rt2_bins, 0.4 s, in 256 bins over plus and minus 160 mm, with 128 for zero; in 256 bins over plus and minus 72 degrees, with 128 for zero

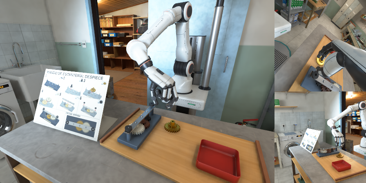R 485 0 974, 1 0 -100, -5 100 0, 38, tips 15 38 175, 34 98 178, 9 98 178, -14 57 94, -30 55 84. Base. Camera 1104 209 1306, -80 -46 -38, -49 87 -2

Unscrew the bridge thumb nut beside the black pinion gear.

0 132 101 129 128 128 128 178 132 127 128 128 128 128 128 128 128 128 128 128 128 128 128 128 128 128
